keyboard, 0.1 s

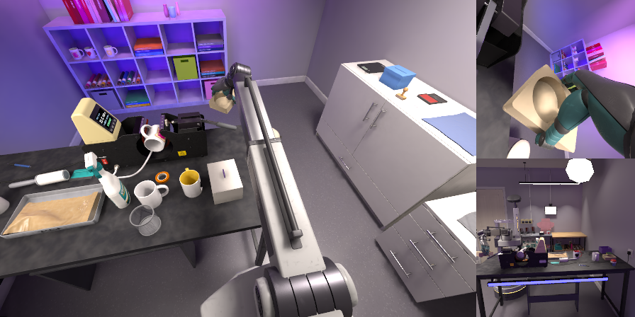R -70 544 894, 13 91 39, -89 -6 45, 93, tips 15 -14 119, 22 109 117, 4 107 121, -13 105 119, -28 100 100. Base. Camera 757, 0 75 67, 100 0 0

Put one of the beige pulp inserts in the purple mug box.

> a7 r23 s12 i1 e3 j2 x1
